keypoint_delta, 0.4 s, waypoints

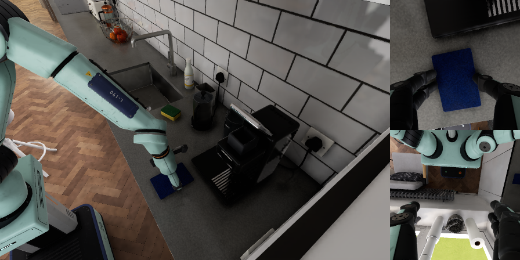R -564 147 -80, 0 100 0, 83 0 55, 152, tips 0 -92 177, 15 90 178, -15 90 178. L -81 649 372, 14 99 9, 43 2 -90, 80, tips 0 51 177, 15 -51 178, -15 -51 178. Camera 678, 0 73 69, 100 -1 0

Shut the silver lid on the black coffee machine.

R500500500 L515424484512499501511498511t500501500i500500500m500501500
